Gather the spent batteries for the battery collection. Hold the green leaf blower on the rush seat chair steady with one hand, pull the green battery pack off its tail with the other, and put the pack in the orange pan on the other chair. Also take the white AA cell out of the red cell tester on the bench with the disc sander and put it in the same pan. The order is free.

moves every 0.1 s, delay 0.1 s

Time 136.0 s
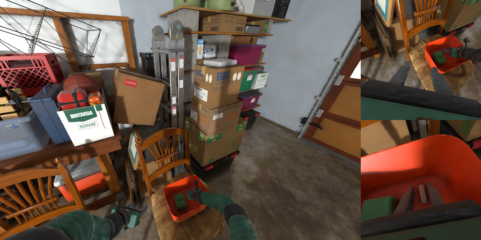C530 R517760410476574562593500537034e556655317 L449681339514574565598500479054e455561259 E490530

R503453492e516452506
R503449489e515448503
R505450484e516448498
R507453477e519450493
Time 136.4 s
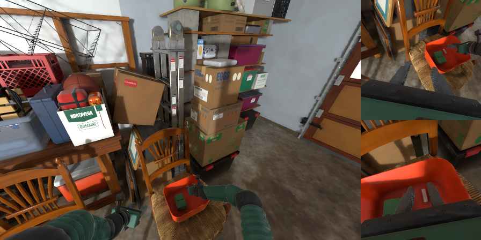C530 R519741406476574563593499536034e565636319 L449681339514574565598500479054e455562260 E490530

R510458469
R512464462499501500500
R512469458
R513473456
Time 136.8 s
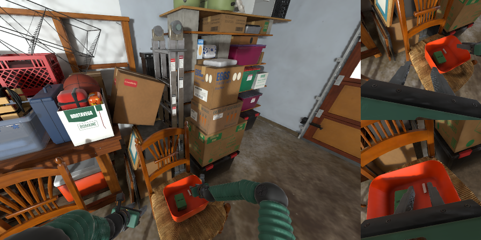C530 R523723392477574563593500536034e576616314 L449681340514574565598500479054e454561260 E490530

R513474456500501500500
R513474456
R509479465
R504490482
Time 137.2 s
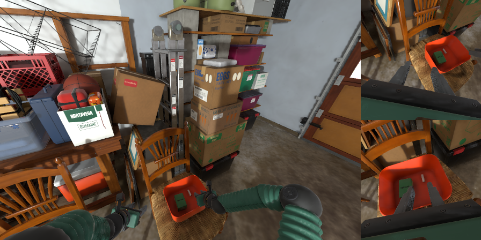C530 R529713374477574563594499534034e587604305 L449681340514574565598500479054e454562260 E490530

hold
hold
hold
hold
